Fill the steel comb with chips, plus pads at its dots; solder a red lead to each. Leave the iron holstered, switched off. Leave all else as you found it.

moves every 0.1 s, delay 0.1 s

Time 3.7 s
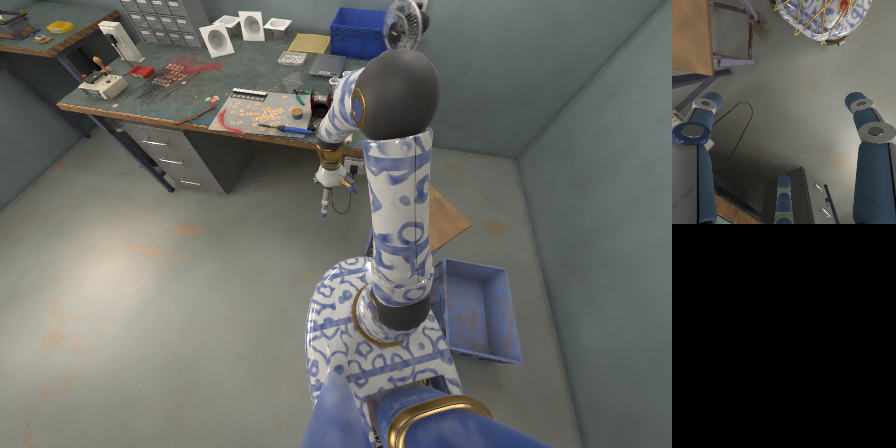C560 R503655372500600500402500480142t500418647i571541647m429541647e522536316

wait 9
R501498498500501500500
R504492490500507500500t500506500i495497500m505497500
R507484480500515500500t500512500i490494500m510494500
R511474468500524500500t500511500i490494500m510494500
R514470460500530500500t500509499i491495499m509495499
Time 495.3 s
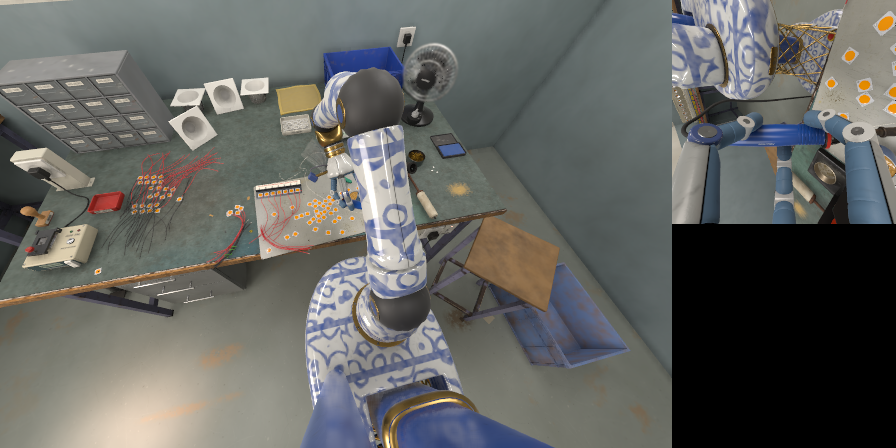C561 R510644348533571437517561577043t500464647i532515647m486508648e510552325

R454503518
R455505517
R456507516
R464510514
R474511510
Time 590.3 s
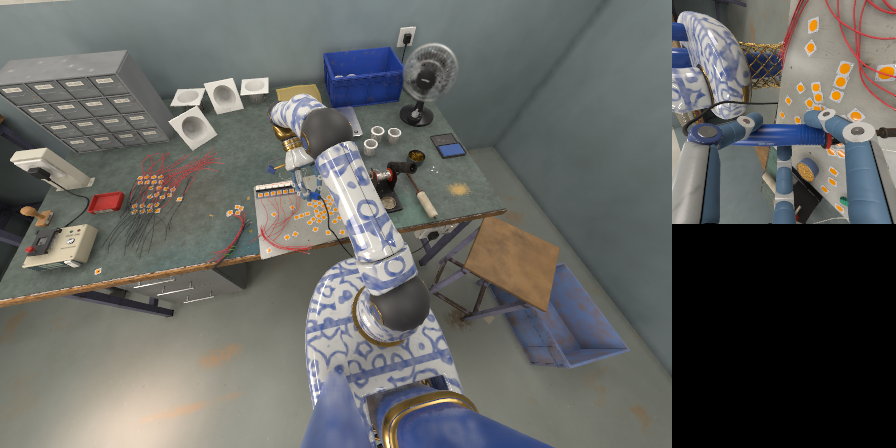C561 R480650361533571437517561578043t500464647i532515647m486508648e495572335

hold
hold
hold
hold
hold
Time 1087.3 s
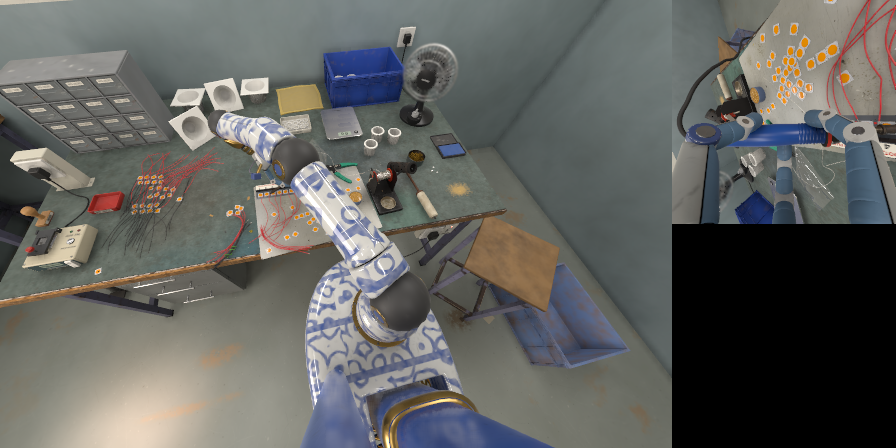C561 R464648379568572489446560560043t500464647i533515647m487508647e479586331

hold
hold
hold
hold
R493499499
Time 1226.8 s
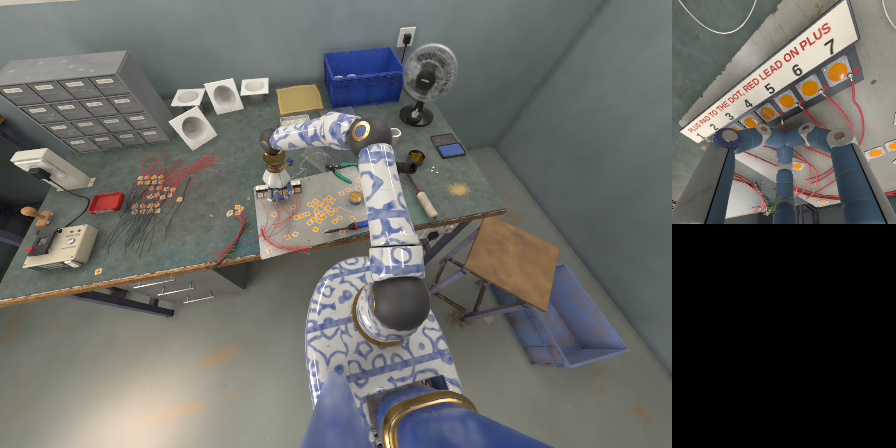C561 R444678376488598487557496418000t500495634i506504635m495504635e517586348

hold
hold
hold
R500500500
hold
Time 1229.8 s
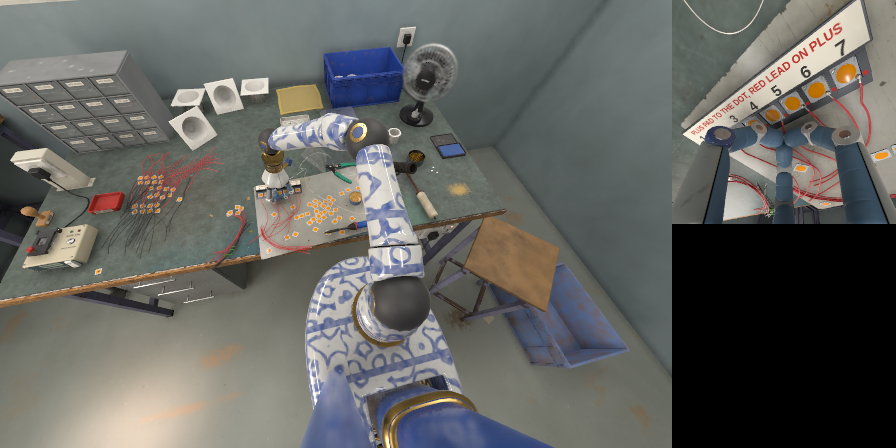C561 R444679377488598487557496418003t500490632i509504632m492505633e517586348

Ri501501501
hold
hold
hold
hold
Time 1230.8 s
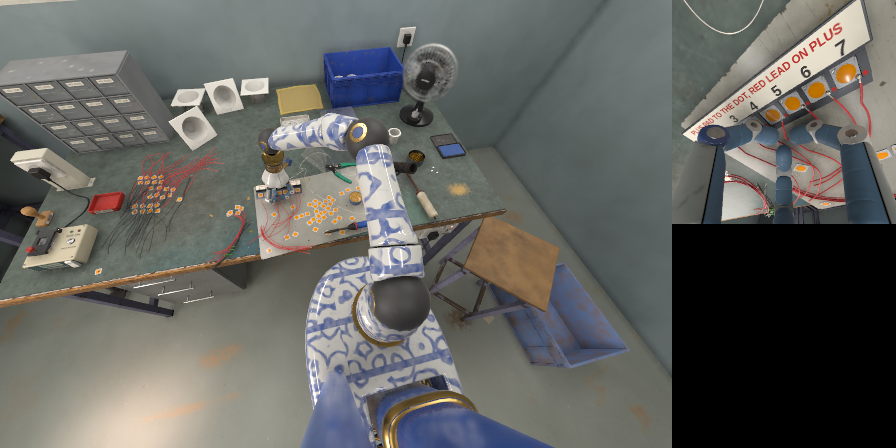C561 R444679377488598487557496418014t500485632i513507633m487507632e517586348

R500496500
R500493500501499499500
R502492499508493494500
R503494498514489489500
R502496498511491491500
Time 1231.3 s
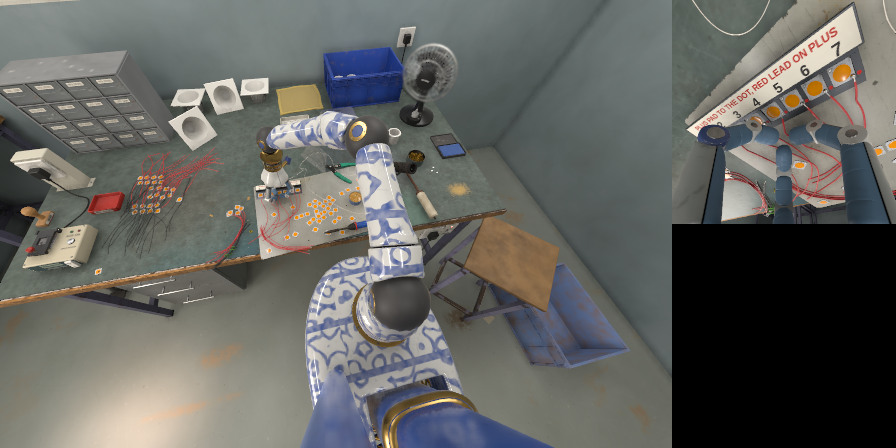C561 R444677377490599488559496419014t500485632i513507633m487507632e515584347

hold
hold
hold
hold
hold
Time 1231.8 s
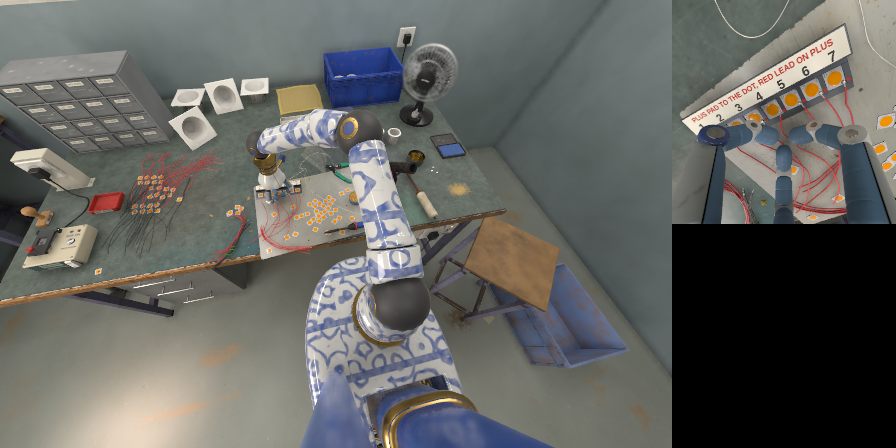C561 R445676377500600500566500425014t500485632i513507633m487507632e511580345

hold
R508495502
R518491503
R530492503
R536497502
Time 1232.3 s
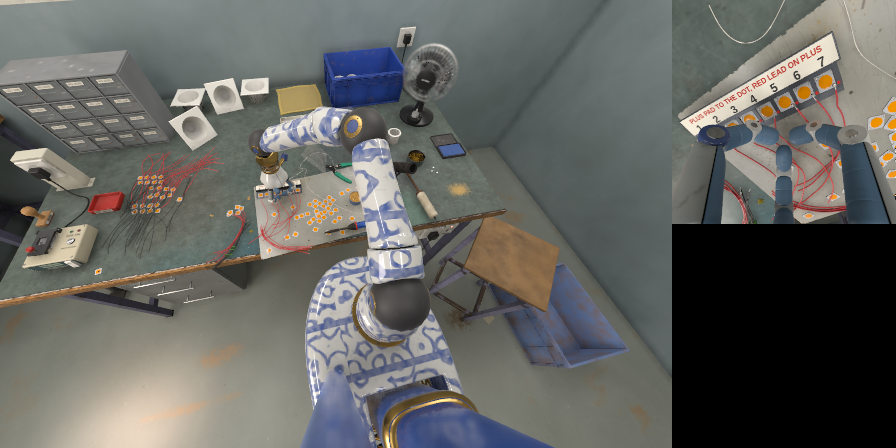C561 R447675377500600500566500425014t500485632i513507633m487507632e515578345

R535499501
R527500500
R515500500
hold
hold
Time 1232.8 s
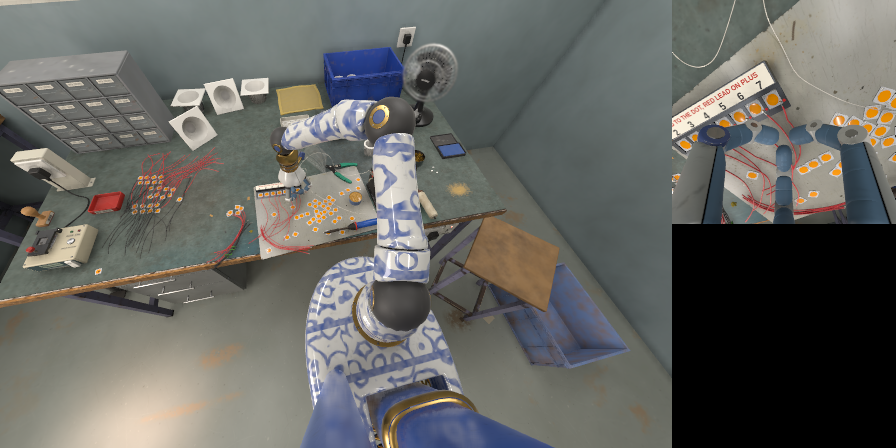C561 R463674378500600500566500425014t500485632i513507633m487507632e526573344

hold
hold
hold
hold
R505494487
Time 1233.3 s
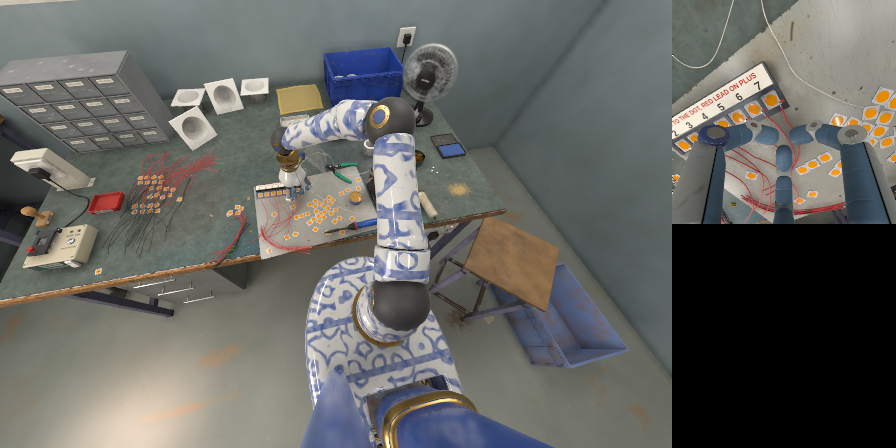C561 R463674378500600500566500425014t500485632i513507633m487507632e526573344

R510489476e514482490
R509490481
R503496493
R500500499
hold
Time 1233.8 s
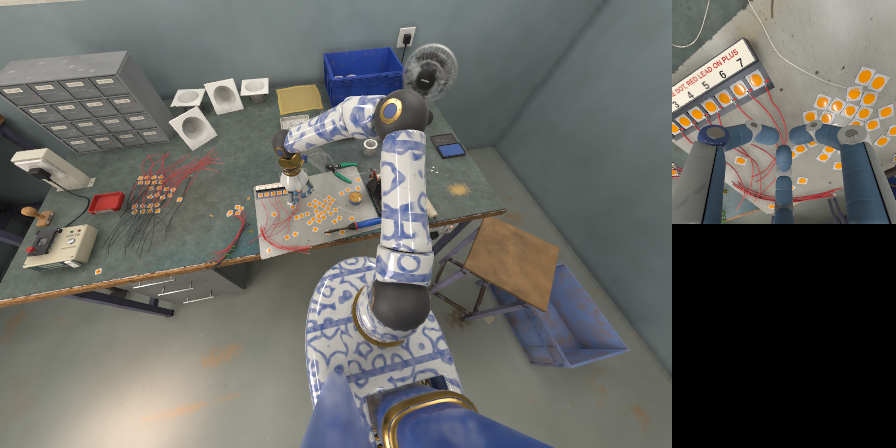C561 R466671371500600500566500425014t500485632i513507633m487507632e529568341

hold
hold
hold
R512488495500512500500
R524476490500524500500
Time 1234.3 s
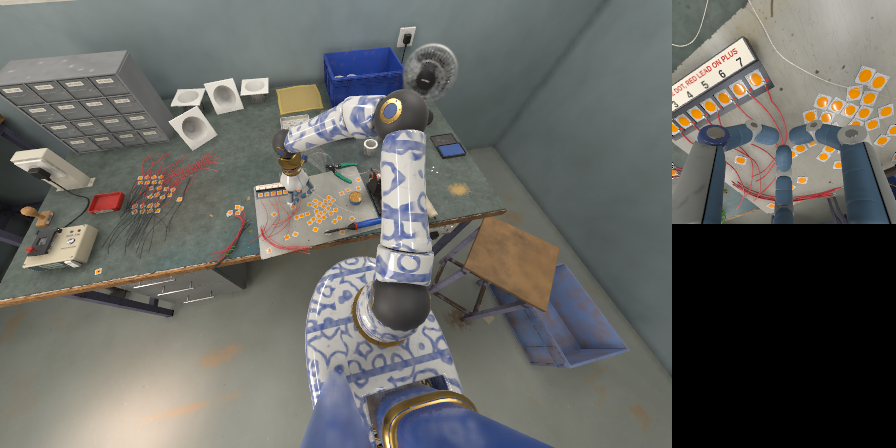C561 R466671371500600500566500425014t500485632i513507633m487507632e529568341

R532470488500530500500
R529473488500528500500
R518483493500518500500
R507493497499508500500
hold
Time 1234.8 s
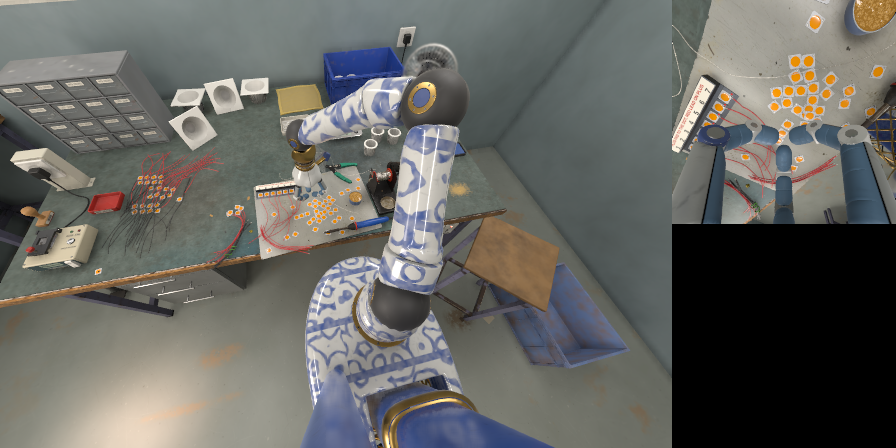C561 R478659366500600501530501405014t500485632i513508633m487507632e537553329

hold
hold
Rt500492506i507504506m493504506
Rt500474515i525514515m475514516
Rt500451516i544525516m456525516
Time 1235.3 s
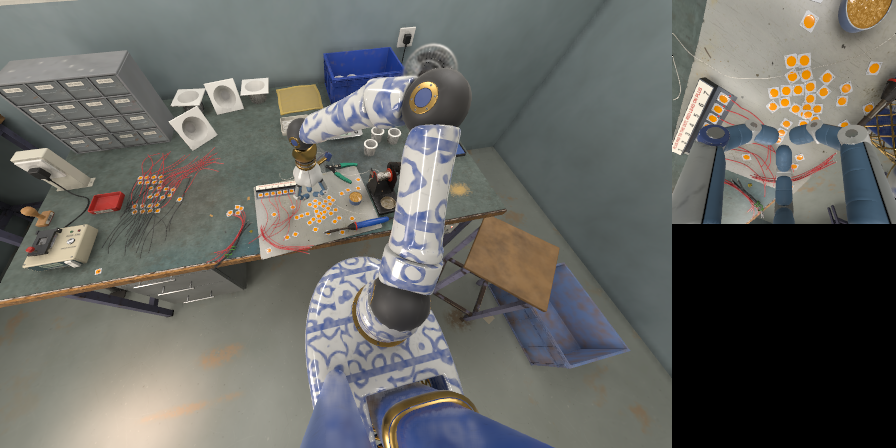C561 R478659366500600500528500404017t500483634i514508634m486508634e537554329

Rt500445507i545526508m455526508
Rt500461499i535520498m465521498
Rt500480496m481511496
Rt500493498
Ri503502499
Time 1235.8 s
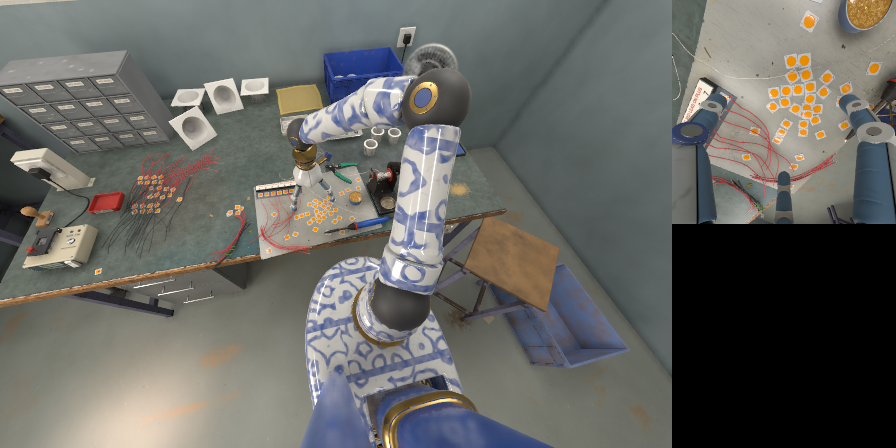C561 R478659366500600500528500404138t500422648i566538648m434538648e537554329

hold
R502499499500504500500t500511500i495497500m504498500
R506498498500512500500t500514500i490494500m509495500
R511497496500523500500t500512500i490494500m510494500
R516495493499533499500t500507500i490495500m509495500
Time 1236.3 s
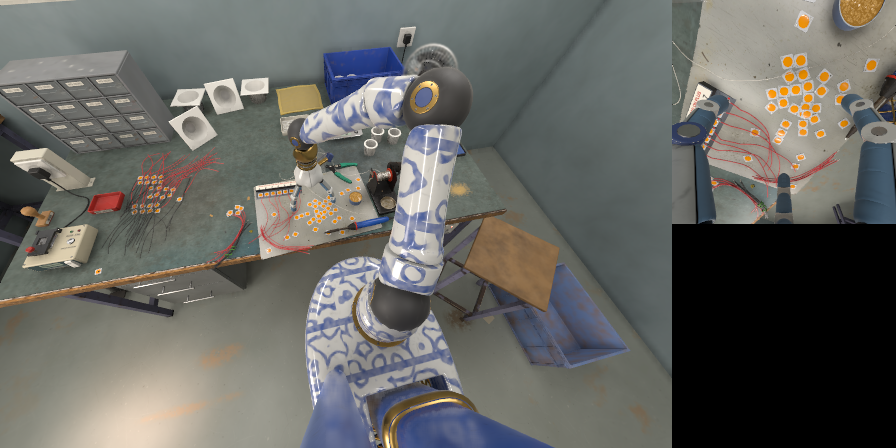C561 R479658365500600500521500402134t500428647i565537647m434538647e537553328

R520495492499539499500t500505500i490494500m509495500
R521495492499541500500t500504500i490494500m509495500
R522496491499541500500t500505500i490494500m509495500
R523496491499541500500t500506500i490494500m509495500
R524496491499541500500t500507500i490494500m509495500
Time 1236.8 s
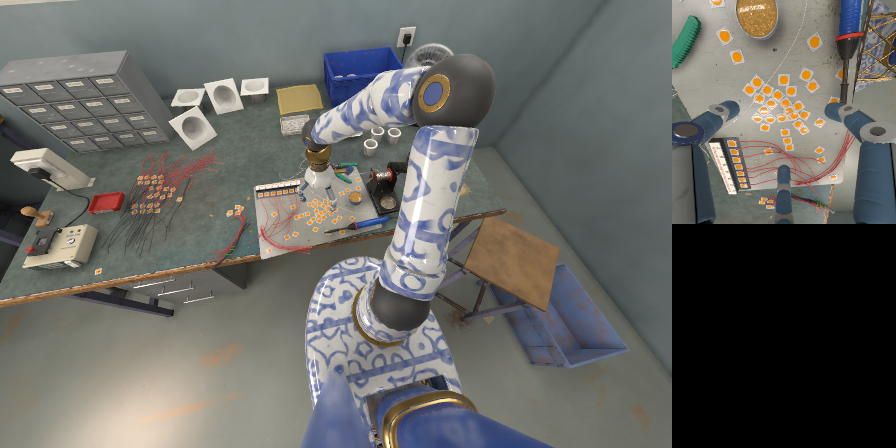C561 R489656361500600499456499410104t500437647i550529647m448530647e537544319

R526497490498541500500t500508500i490494500m510494500
R528498489498541500500t500508500i490494500m510494500
R531499488499541500500t500508500i489494500m510494500
R537500486499541500500t500508500i495498500m510494500
R546501483499540501500t500510500i495497500m505497500
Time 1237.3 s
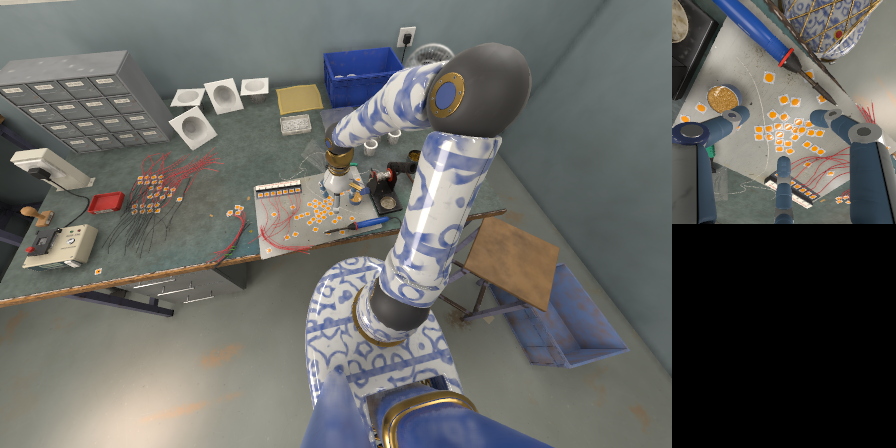C561 R501655356498600498409497458077t500448647i536521647m461522647e537537307

R553505480499536501500t500512500m505497500
R556509479499530500500t500502499i496497499m505497499
R546516483499522500500t500512497i484491494m518490494
R524525490499511500500t500505500i500501500m501500500
R506526497t500510498i492496497m508496497
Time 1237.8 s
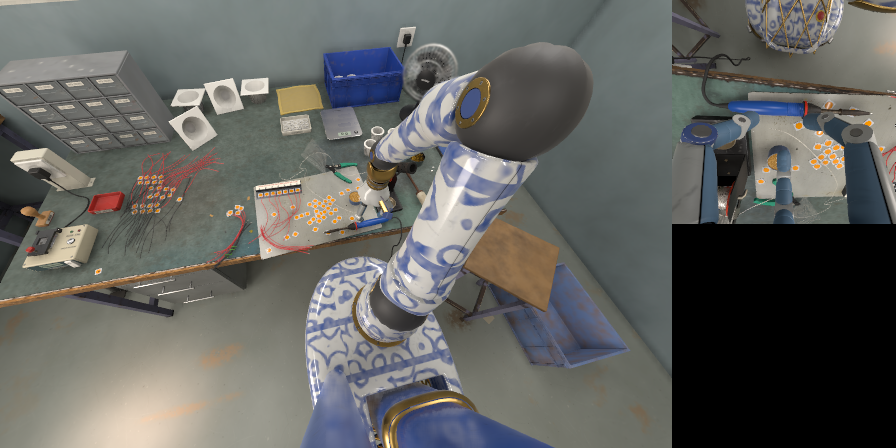C561 R528659346495600499403496523050t500462646i526515645m474515646e541533297

R499515500500500499500t500499501i508504502m492505502
Ri506503502
hold
hold
hold
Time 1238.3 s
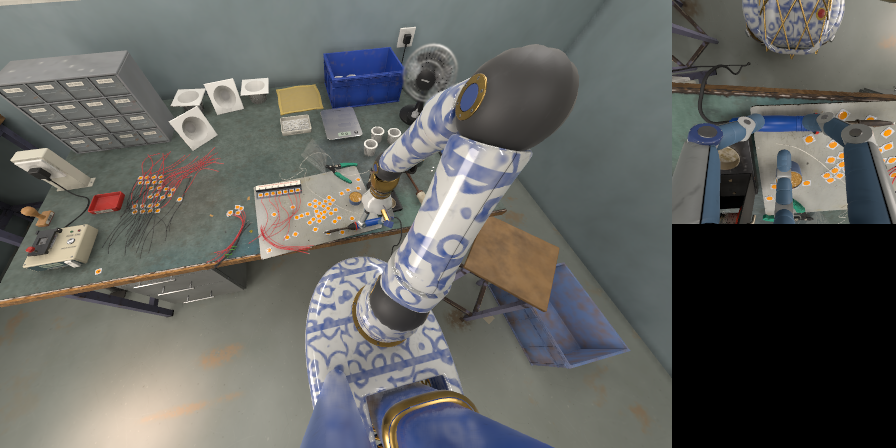C561 R530666345496600499404496526051t500466646i529517646m471517646e543536302

hold
hold
R499513500
R498524500
R498524500
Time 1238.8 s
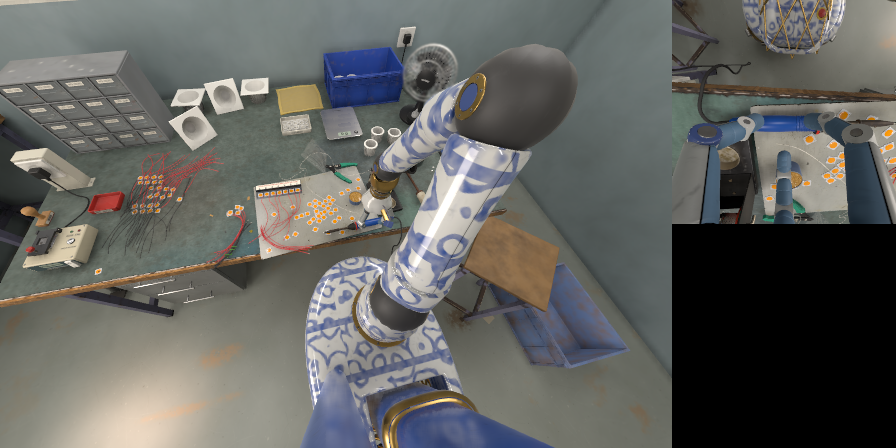C561 R529667345496600499404496526053t500466646i530517647m470517646e543536304

R499516499
R500509499
R500505500
R500502500
hold
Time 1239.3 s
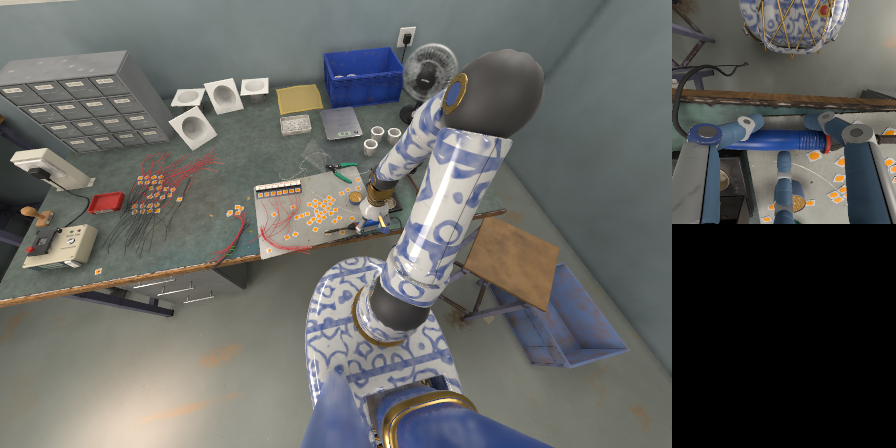C561 R529676345496600499404496526053t500466646i530517647m470517646e544540311

hold
Rm508495502
Rm509494501
Rm511494500
Rm513493498
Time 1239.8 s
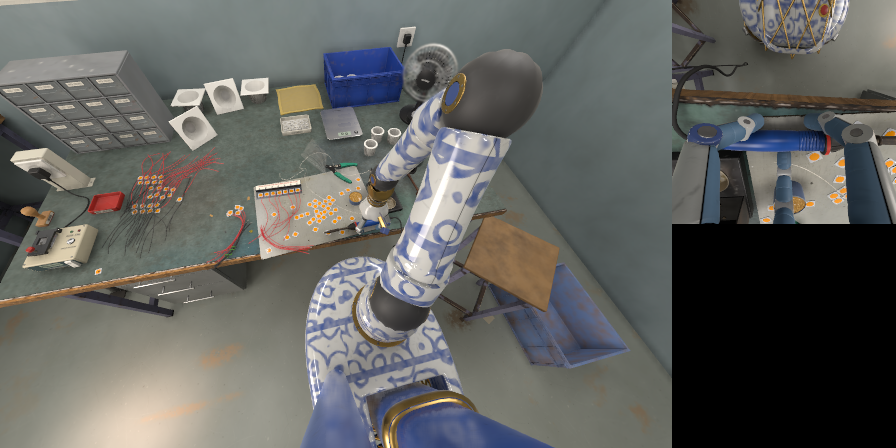C561 R529676345496600499404496526049t500466646i530517647m475514648e544540311

Rm513493497
R500500500m513492496
Rm514492495
Rm513492494
Rt500501500i497502499
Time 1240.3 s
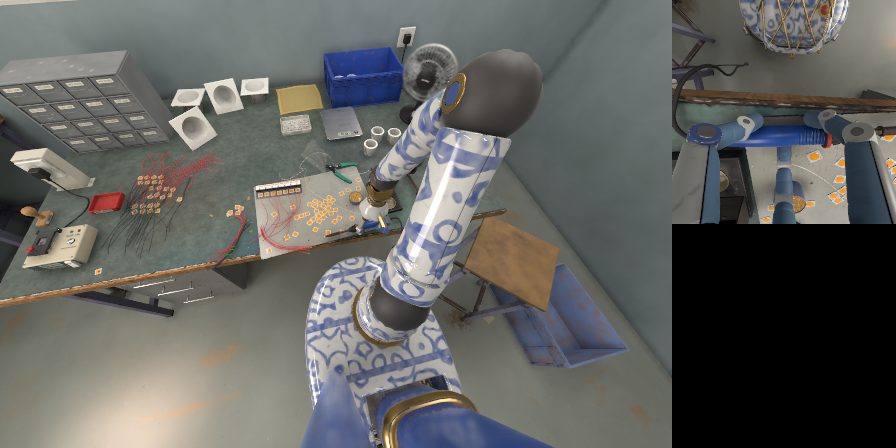C561 R529676345496600499404496526043t500465647i532516647m486509647e544540311

Rt500502500i496503500
Rm511493495
hold
hold
hold
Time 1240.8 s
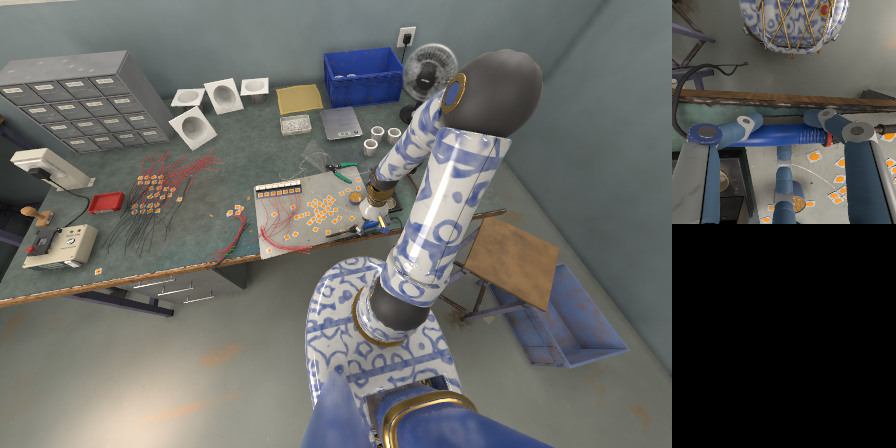C561 R529676345496600499404496526043t500464647i533515647m487508647e544540311

hold
hold
hold
hold
R500498500
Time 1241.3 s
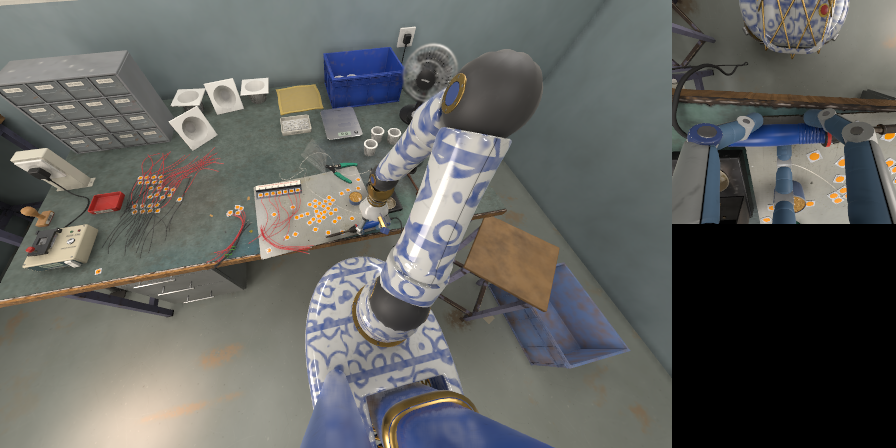C561 R529676345496600499404496526043t500464647i533515647m487508648e544540311

R500495500
R500492500
R500491500
R500493500
hold
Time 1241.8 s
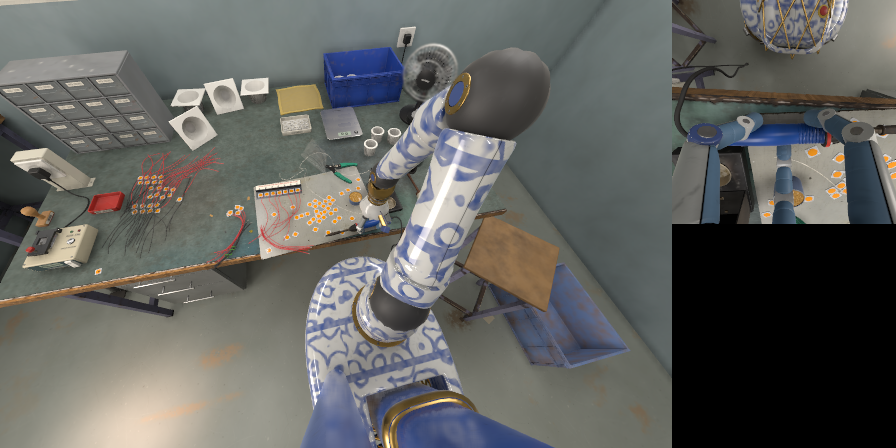C561 R529673345496600499404496526043t500464647i533515647m486508648e544539309

hold
hold
hold
R502489495499503497500
R505477491498508494500
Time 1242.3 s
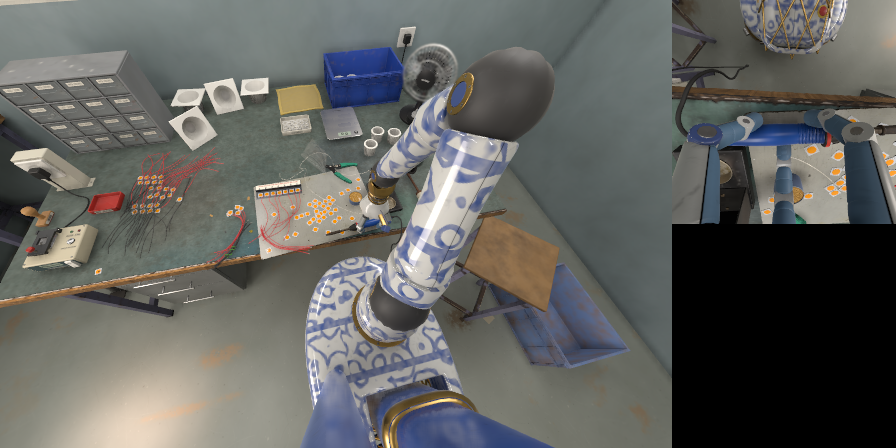C561 R529672345496600499404496526043t500464647i533515647m486508648e544539308

R509465489496517489500
R514461490494525484500
R516463494492530480500
R516469498491532479500e493501503
R514473502490532479500
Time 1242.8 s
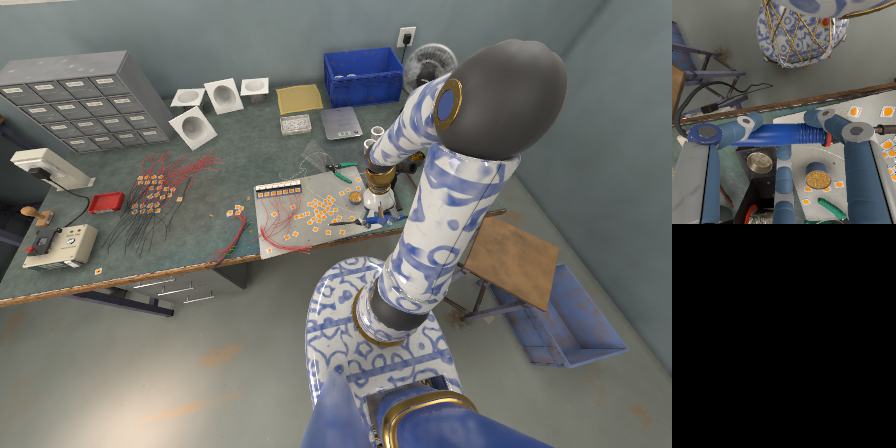C561 R535656340515598489419519555043t500464647i533515647m487508648e534532296

R510476505490533480500
R502478509491532480500
R495480513491532480500
R490482517491531480500
R488487520491529480500
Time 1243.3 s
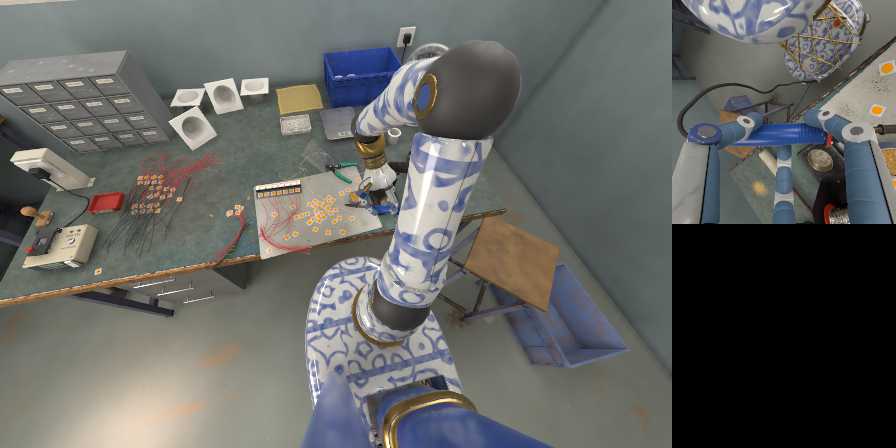C561 R538643342533585459472550582043t500464647i533515647m487508648e533537308

R489497519492523484500
R492506516494517488500
R496507509497509494500
hold
hold
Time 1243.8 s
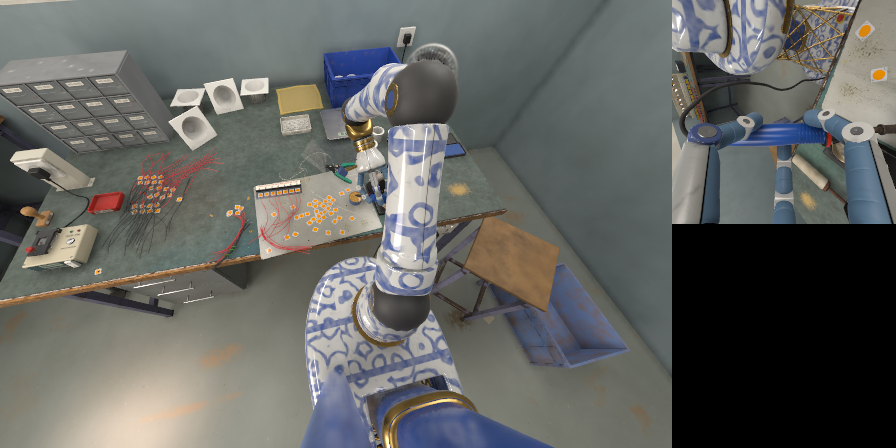C561 R534641350533571437516561578043t500464647i533515647m487508648e529549325

hold
hold
hold
hold
hold
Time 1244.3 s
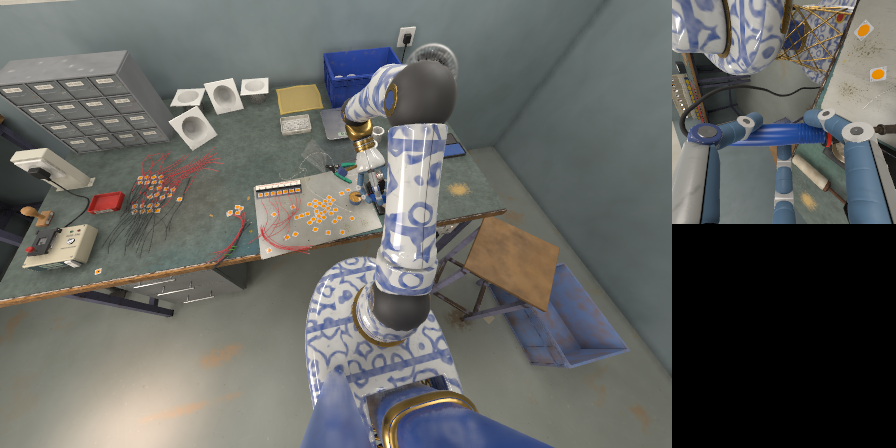C561 R534641350533571438516561578043t500464647i533515647m487508648e529549325

hold
hold
hold
hold
hold
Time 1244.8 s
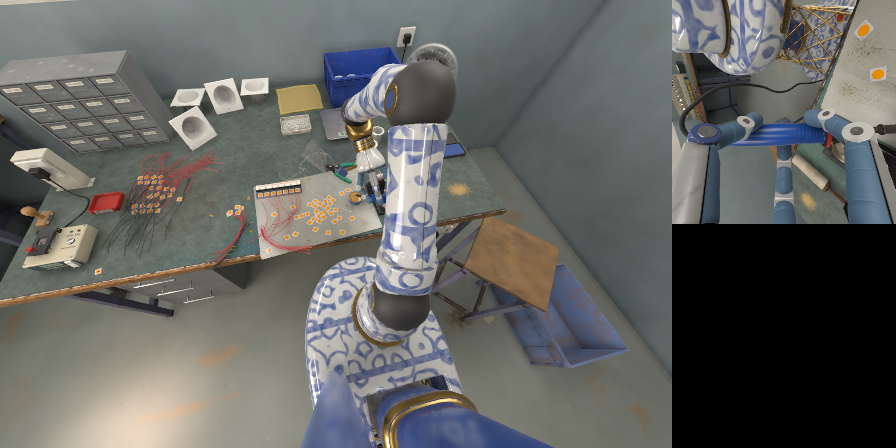C561 R534641350533571438516561578043t500464647i533515647m487508648e529549325

hold
hold
hold
hold
hold
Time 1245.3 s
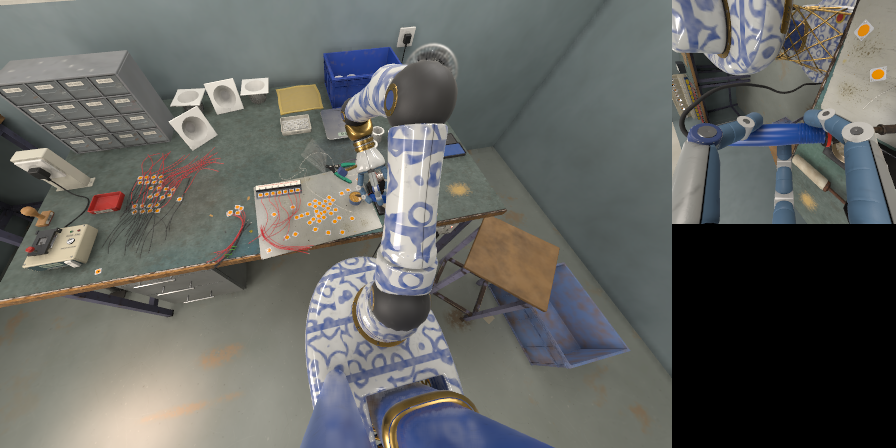C561 R534641350533571438516561578043t500464647i533515647m487508648e529549325

hold
hold
hold
hold
hold
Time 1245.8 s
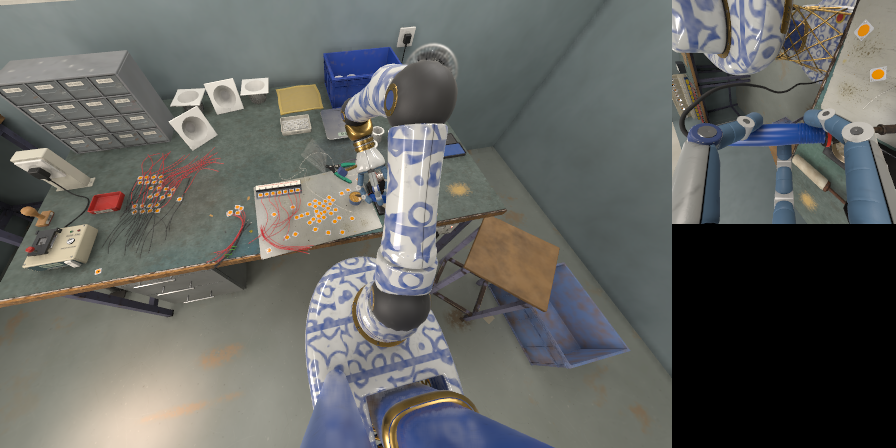C561 R534641350533571438516561578043t500464647i533515647m487508648e529549325

hold
hold
hold
hold
hold
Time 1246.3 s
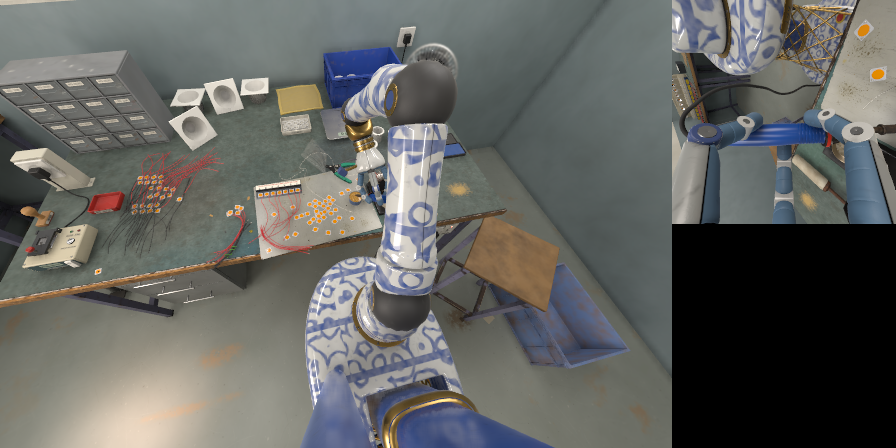C561 R534641350533571438516561578043t500464647i533515647m487508648e529549325

hold
hold
hold
hold
hold
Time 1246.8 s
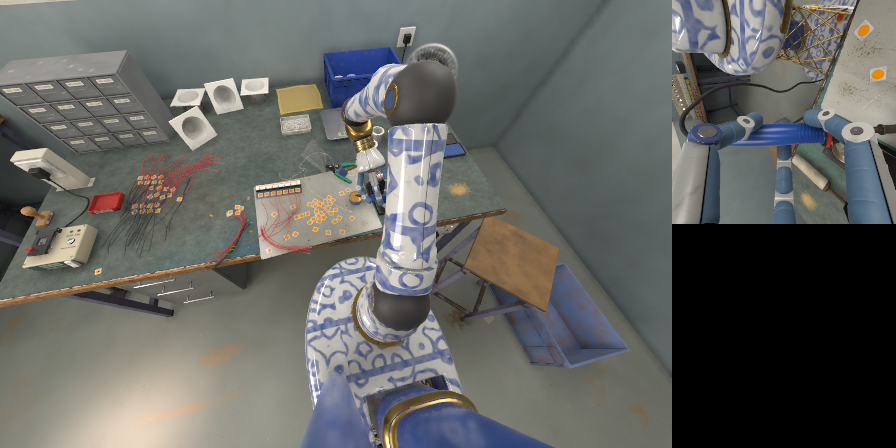C561 R534641350533571438516561578043t500464647i533515647m487508648e529549325

hold
hold
hold
hold
hold
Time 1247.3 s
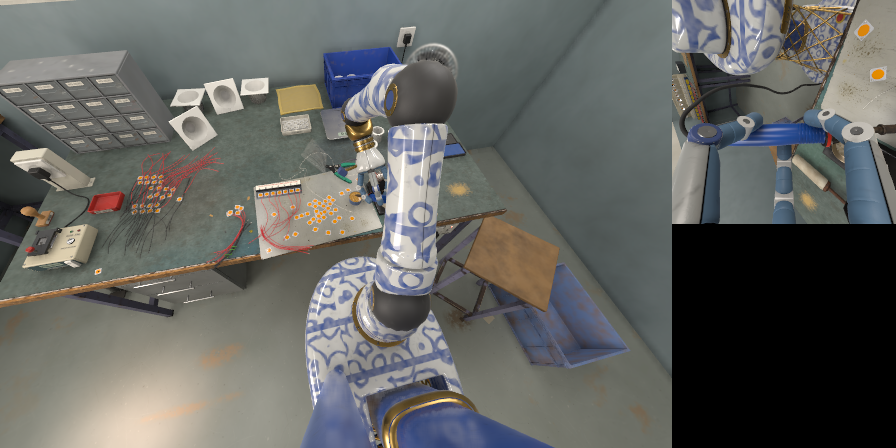C561 R534641350533571438516561578043t500464647i533515647m487508648e529549325

hold
R500504500
R500507501
R500507501
R500504500
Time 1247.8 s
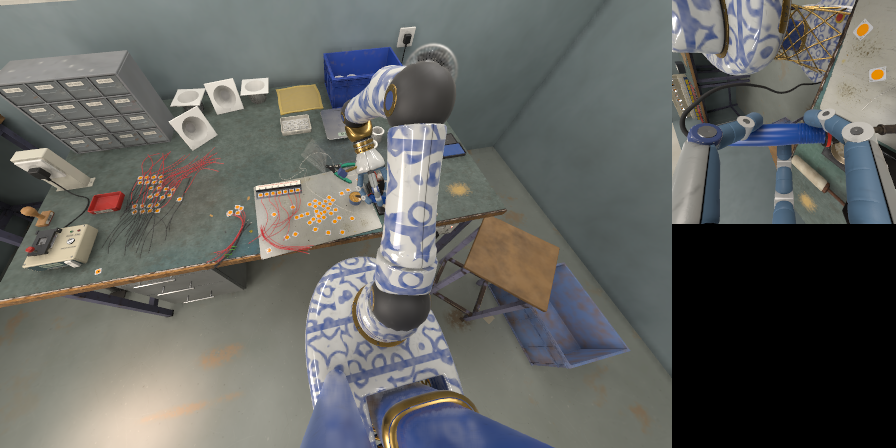C561 R534643350533571438516561578043t500464647i533515647m487508648e529550326

R500502499
R500501500
hold
hold
hold
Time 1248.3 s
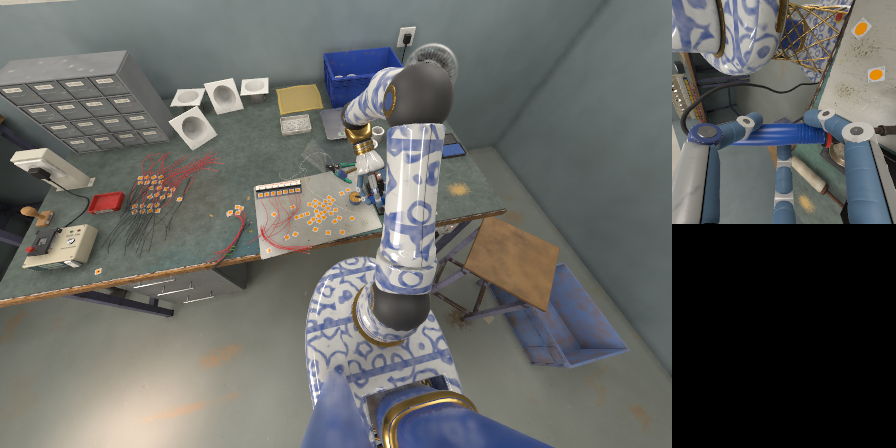C561 R534644350533571438516561578043t500464647i533515647m487508648e529551327

hold
hold
hold
hold
hold
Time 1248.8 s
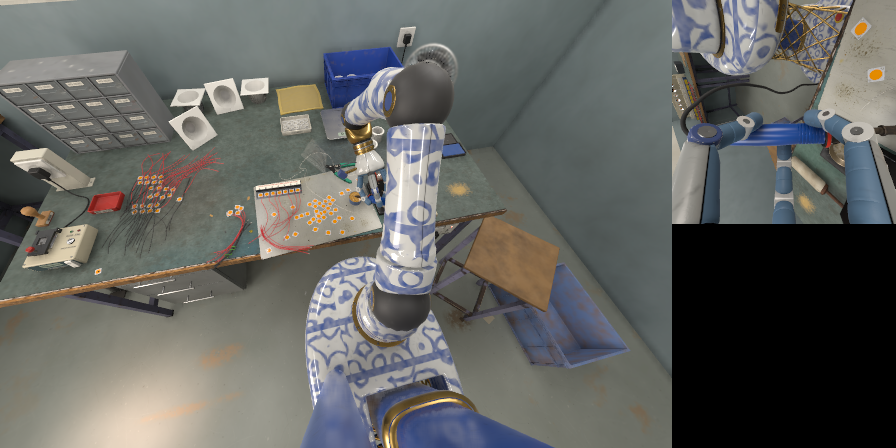C561 R534644350533571438516561578043t500464647i533515647m487508648e529551327

hold
hold
hold
R501493498
R503487494
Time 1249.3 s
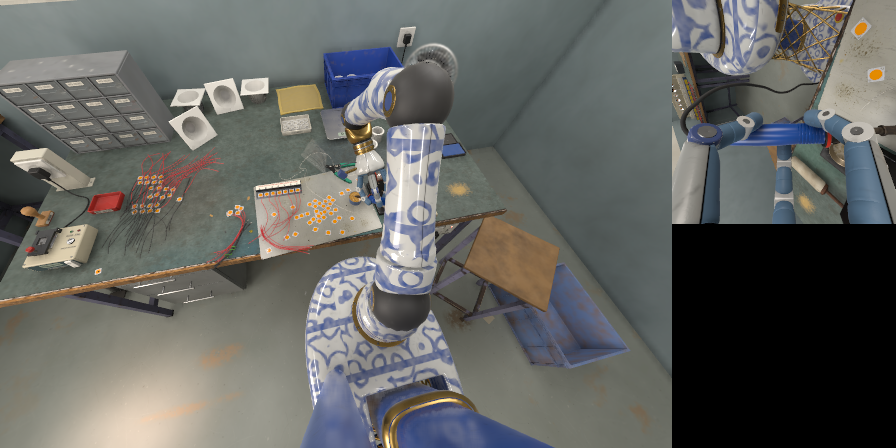C561 R534644350533571438516561578043t500464647i533515647m487508648e529551327

R510489483
R517497473
R520507469
R519514472
R512518481
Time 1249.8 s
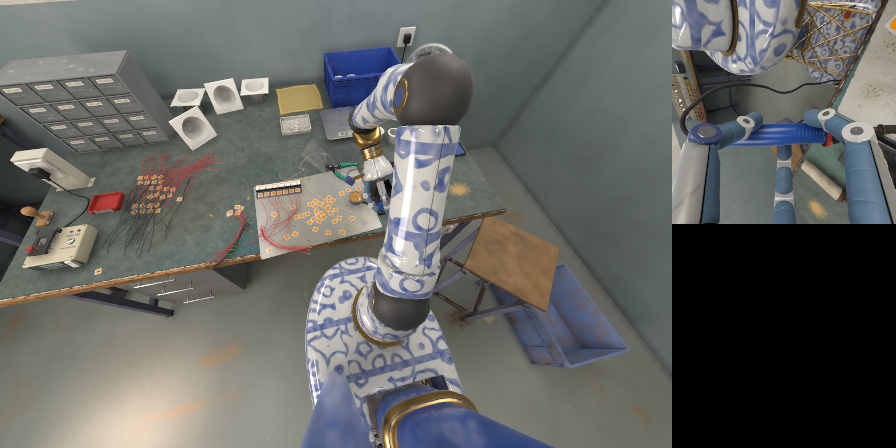C561 R540642341533571438516561578043t500464647i533515647m487508648e531544319

R506518491
R502514497
R500509500
hold
hold
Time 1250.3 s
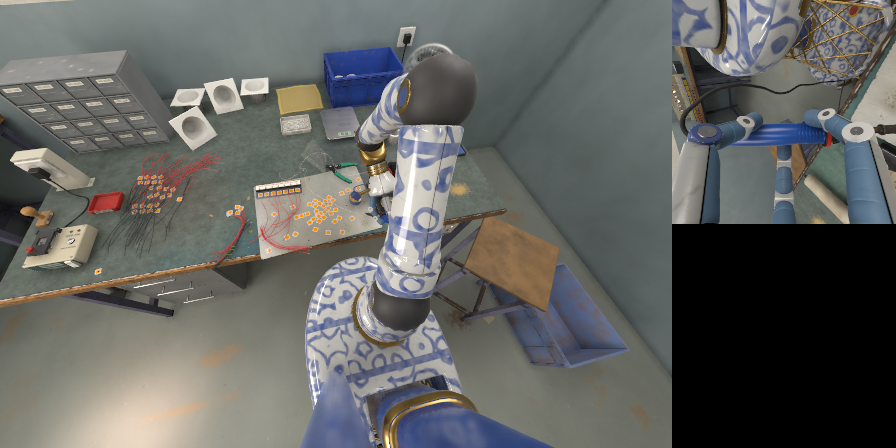C561 R543650335533571438516561578043t500464647i533515647m487508648e532545321

hold
hold
hold
hold
hold
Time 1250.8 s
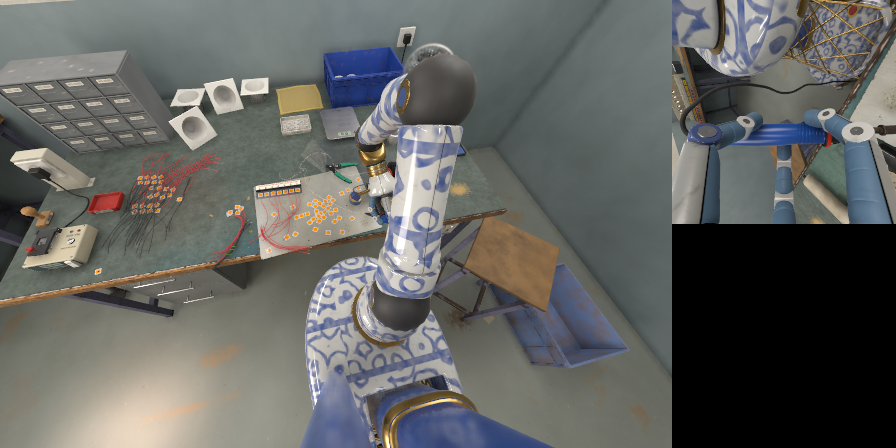C561 R543650335533571438516561578043t500464647i533515647m487508648e532546321

hold
hold
hold
hold
hold
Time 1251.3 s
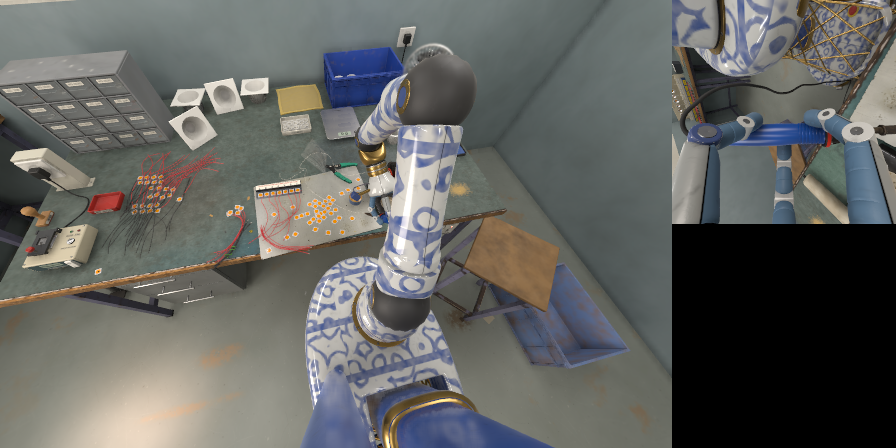C561 R543650335533571438516561578043t500464647i533515647m487508648e532546321

hold
hold
hold
hold
hold
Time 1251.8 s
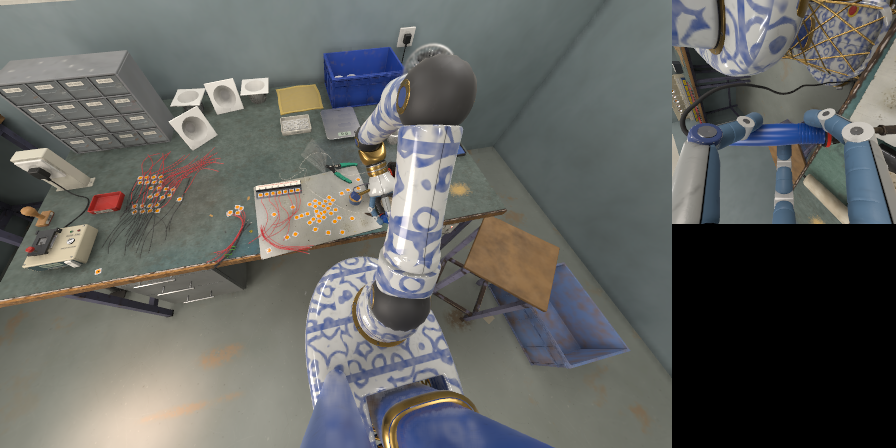C561 R543650335533571438516561578043t500464647i533515647m487508648e532546321

hold
hold
hold
R498487502502496501500
R492476507503490502500
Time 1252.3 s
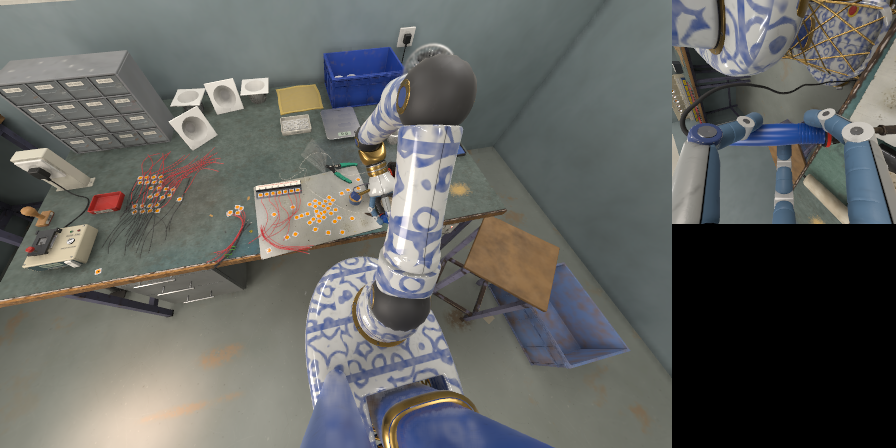C561 R543650335533571438516561578043t500464647i533515647m487508648e532546321

R476473516502484501500
R461478526499480499500
R451485531498480498500e479511514
R449490531498481498500
R449494531499482499500
